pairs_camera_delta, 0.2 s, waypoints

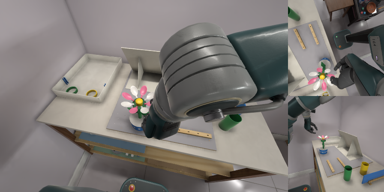R 29 37 331, -30 -19 93, 18 95 25, 11, tips 15 28 124, 16 65 126, 7 43 74, -10 40 66, -21 40 59. Base. Camera 580, 0 -63 -78

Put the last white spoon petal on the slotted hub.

position x=+2 y=-5 z=-15 rotation rx=+0.0 ry=+0.1 rz=+0.0 grip=-1 thumb thumb_x=+0 thumb_y=+0 thumb_z=+0 index index_x=+0 index_y=+0 index_z=+0 middle middle_x=+0 middle_y=+0 middle_z=-1 ring ring_x=+0 ring_y=+0 ring_z=+0 little little_x=+0 little_y=+0 little_z=+0 | base forward=+0 left=+0 turn_left=+0.0
